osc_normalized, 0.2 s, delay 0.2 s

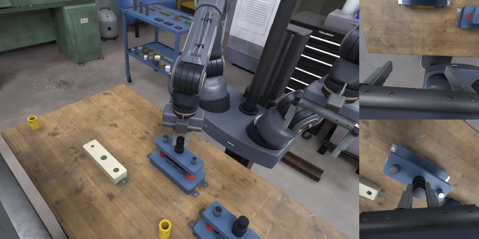R 437 10 143, -1 0 -100, -61 79 0, 24. L 293 289 290, 0 0 -100, 0 -100 0, 110. Base. Camera 806 318 636, -58 -50 -64, -71 70 9

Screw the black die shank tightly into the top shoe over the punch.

[-0.001, 0.003, 0.001, 0.000, 0.001, 0.034, 0.37, 0.000, 0.000, 0.000, 0.000, 0.000, 0.000, -1.00, 0.000, 0.000, 0.000]
